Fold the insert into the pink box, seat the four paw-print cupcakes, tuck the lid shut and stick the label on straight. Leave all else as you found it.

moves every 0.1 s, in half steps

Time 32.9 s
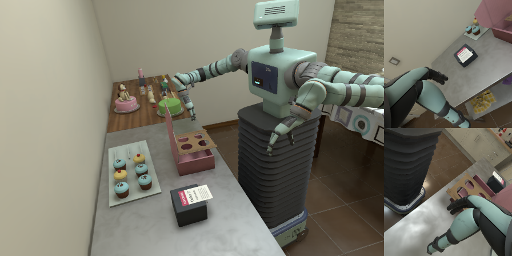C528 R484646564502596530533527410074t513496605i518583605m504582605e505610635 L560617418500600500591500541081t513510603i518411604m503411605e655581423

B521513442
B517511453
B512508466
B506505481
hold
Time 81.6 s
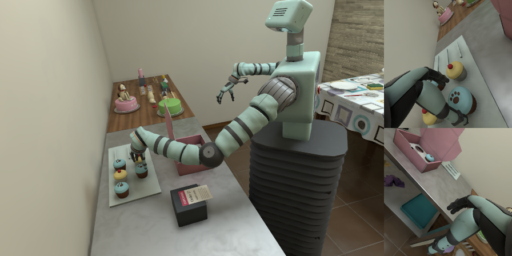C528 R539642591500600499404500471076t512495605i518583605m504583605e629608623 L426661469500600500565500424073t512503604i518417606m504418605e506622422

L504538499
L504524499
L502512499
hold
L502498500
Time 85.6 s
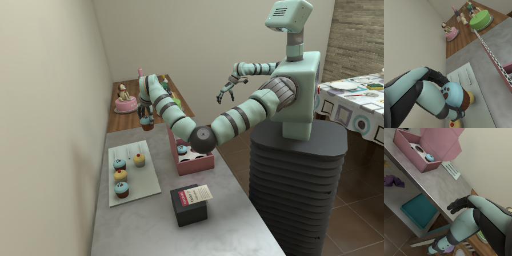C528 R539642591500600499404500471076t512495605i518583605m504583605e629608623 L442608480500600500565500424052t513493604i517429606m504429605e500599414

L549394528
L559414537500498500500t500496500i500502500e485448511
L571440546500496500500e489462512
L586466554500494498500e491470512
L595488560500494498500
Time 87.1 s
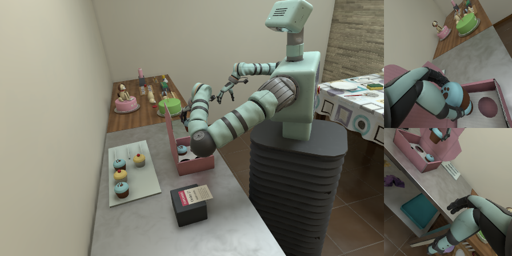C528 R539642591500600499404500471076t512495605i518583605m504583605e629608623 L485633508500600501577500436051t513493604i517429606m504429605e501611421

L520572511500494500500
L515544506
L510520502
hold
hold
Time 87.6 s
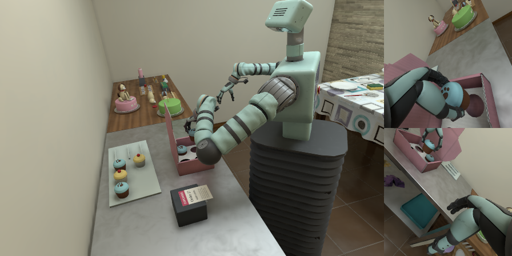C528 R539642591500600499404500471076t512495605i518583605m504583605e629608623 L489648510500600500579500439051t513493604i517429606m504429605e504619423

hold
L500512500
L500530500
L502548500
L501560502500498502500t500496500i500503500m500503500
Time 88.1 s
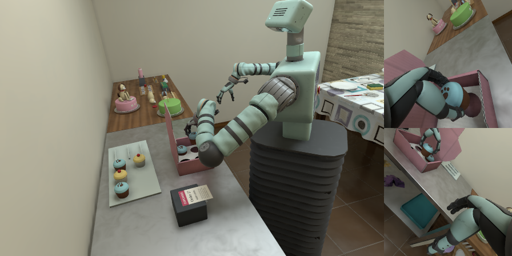C528 R539642591500600499404500471076t512495605i518583605m504583605e629608623 L489654511501600500579500439051t513493604i517429606m504429605e507623422

L502560500
L502550500
L500540498
L500528498
L502518499
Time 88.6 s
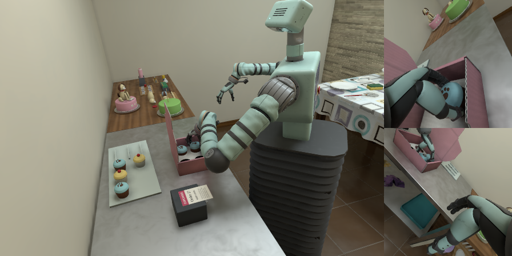C528 R539642591500600499404500471076t512495605i518583605m504583605e629608623 L489668511500600500580500439050t513493604i517430606m504430606e511629422

L502508499
L500502498
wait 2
Lt500497500i500501500m500501500
Lt500499500
Lt500501500i500499500m500499500
Lt500501500i500498500m500498500
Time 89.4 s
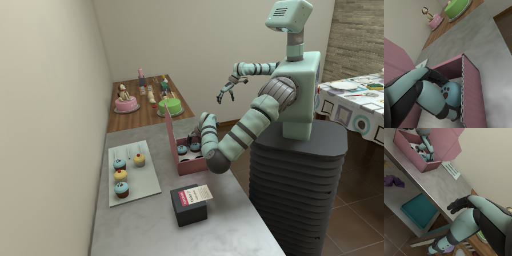C528 R539642591500600499404500471076t512495605i518583605m504583605e629608623 L489670511500600500580500439052t513494604i518429606m504429606e512629422

Lt500502500i500497500m500497500
Lt500503500i500497500m500497500
Lt500506500i500494500m500494500
Lt500506500i500494500m500494500
Lt500503500
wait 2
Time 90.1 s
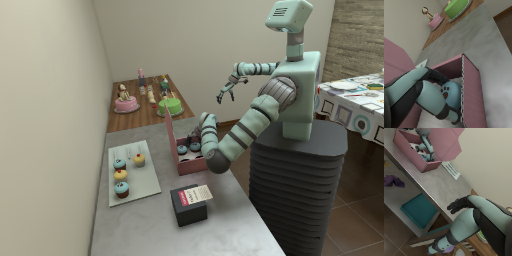C528 R539642591500600499404500471076t512495605i518583605m504583605e629608623 L489670511500600500580500439066t513500605i518422606m503422606e512629422

L502494499
L502490499
L500476500
L500456498
L499430494
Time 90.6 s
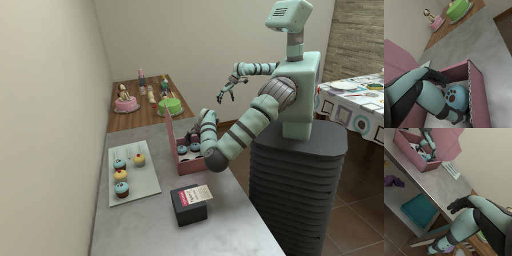C528 R539642591500600499404500471076t512495605i518583605m504583605e629608623 L489663511500600500580500439066t513500604i518422606m503421606e510628422

L497406489500498500500
L491390477500494500500
L488384466500490500500
L485382459500490500500
L484384455500488498500
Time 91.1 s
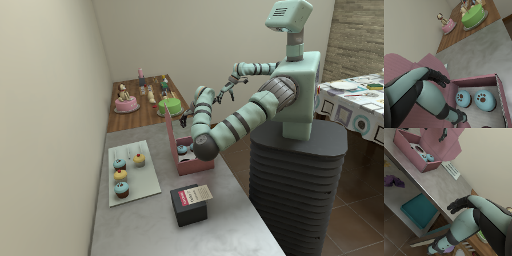C528 R539642591500600499404500471076t512495605i518583605m504583605e629608623 L485633503499600500584501445066t513500604i518422606m503421606e502612419

L481382452500486500500
L480382454500488500500
L482382455498488500500
L481384452498486500500e500408473
L475390451500486500500e508426473
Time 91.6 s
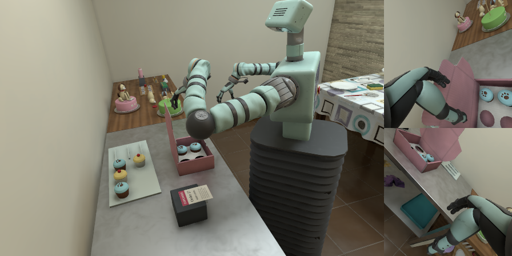C528 R539642591500600499404500471076t512495605i518583605m504583605e629608623 L480602490499600500590501456066t513500604i518422606m503421606e499586410

L468404447500488498500
L451432437500488500500
L433462428500488500500
L420486421500488500500e524512467
L414504420500488502500e518526478
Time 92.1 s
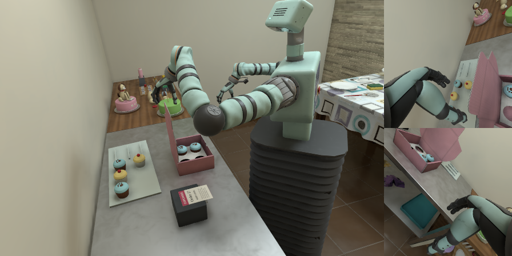C528 R539641591500600499404500471076t512495605i518583605m504583605e629608623 L462589472500600501594500466066t513500604i518422606m503421606e505578401

L416530428498486501500e512538484
L422554440498486501500e509548490
L428574450500488502500e507560496
L432590457500488502500e505568503
L433596461498486501500e503570511
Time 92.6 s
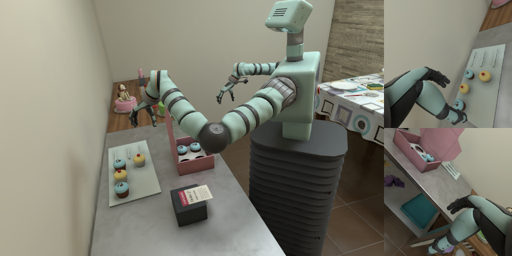C528 R539642591500600499404500471076t512495605i518583605m504583605e629608623 L443605458501600501597500476066t513500604i518422606m503421606e508591398

L435598462498486501500
L435600462500488502500
L435600464500488502500
L435598464498486501500
L435598464497486503500
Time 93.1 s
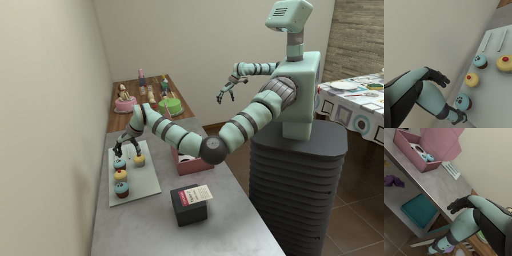C528 R539642591500600499404500471076t512495605i518583605m504583605e629608623 L425631447501600501599499488066t513500604i518422606m503421606e507606404

L439594465499488504500
L444588468500490502500
L459566476498492501500
L475542486497494503500
L489520495
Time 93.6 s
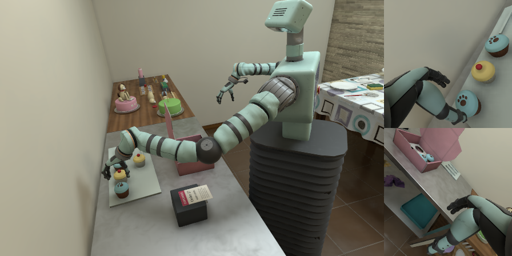C528 R539642591500600499404500471076t512495605i518583605m504583605e629608623 L411652439500600500600500497066t513500604i518422606m503421606e504612414

L498504501500500502500
hold
L504498501
L504500501t500503500i500497500m500497500
L502508500t500504500i500496500m500496500
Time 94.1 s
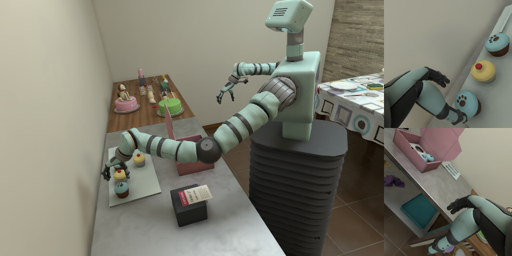C528 R539642591500600499404500471076t512495605i518583605m504583605e629608623 L410653439500600500600500497069t513501605i518420606m503420606e504612415

L504518501t500503500
L504536499
L504548499
L504548501
L502540500
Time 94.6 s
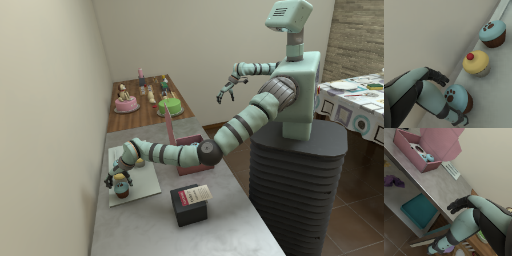C528 R539642591500600499404500471076t512495605i518583605m504583605e629608623 L411665439500600500600500497073t512504604i518418606m503418606e505616417

L502526500
L502512499
hold
L504498501
hold
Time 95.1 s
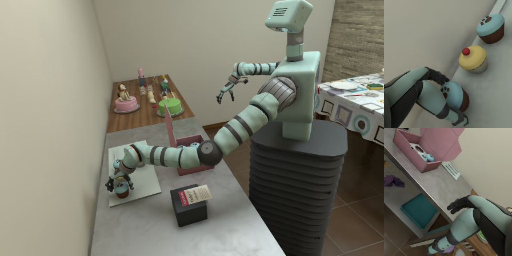C528 R539642591500600499404500471076t512495605i518583605m504583605e629608623 L411668439500600500600500497073t512504604i518418606m503418606e505617418

hold
Lt500497500i500502500m500502500
Lt500495500i500504500m500504500
Lt500495500m500504500
Lt500495500i500503500m500505500
Lt500495500i500503500m500505500
Lt500495500i500503500m500505500
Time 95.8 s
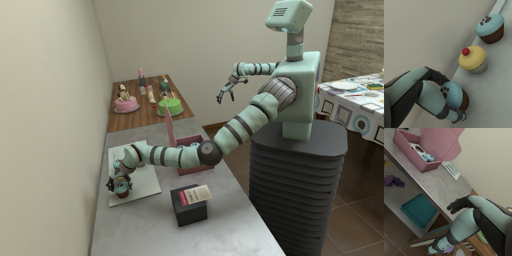C528 R539642591500600499404500471076t512495605i518583605m504583605e629608623 L411668439500600500600500497061t513496605i518423606m504424606e505617418

Lt500496500i500503500m500505500
Lt500496500i500503500m500505500
Lt500501500i500503500m500500499
Li500503500m500499500
Li500503500
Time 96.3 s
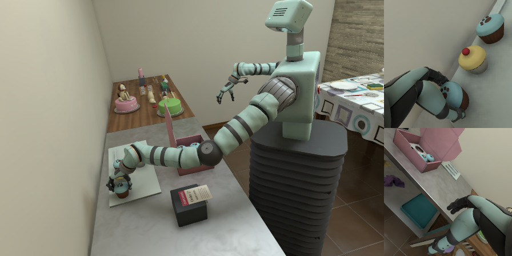C528 R539642591500600499404500471076t512495605i518583605m504583605e629608623 L411668439500600500600500497056t513495605i518427606m503426605e505617418

Li500503500
Lt500499500i500499500
Lt500495500i500501500m500502500
hold
hold
Lt500496500i500503500m500502500
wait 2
L502484499t500496500m500502499
L502468499
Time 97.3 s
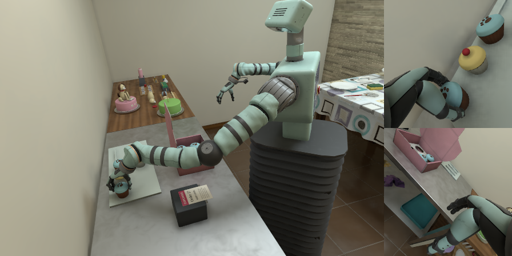C528 R539642591500600499404500471076t512495605i518583605m504583605e629608623 L411667439500600500600500497053t513493605i518429606m503428606e505617418

L506442499500502500500
L515416499500506500500
L532404497500516500500
L552402496500526500500
L580422492500536500500
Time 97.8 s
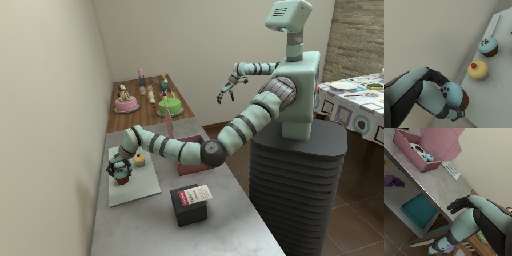C528 R539642591500600499404500471076t512495605i518583605m504583605e629608623 L417646439499600500599501486052t513493605i518429606m504428605e508611407

L601448491500542498500
L615472493500546498500
L623490493500548498500
L628496492500546498500e584492434
L628498492501546496500e585498444
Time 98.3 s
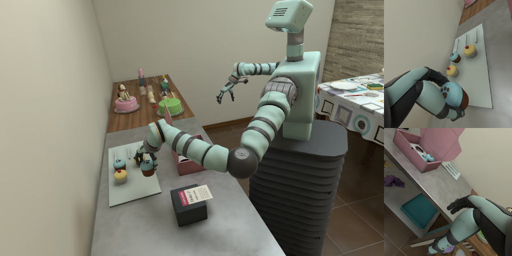C528 R539642591500600499404500471076t512495605i518583605m504583605e629608623 L448640437499600499585501447051t513493605i518429606m504428605e528606385

L628498492501546496500e587502453
L626498491500546498500
L620498498500548498500
L611500510500548498500
L587506539500546498500
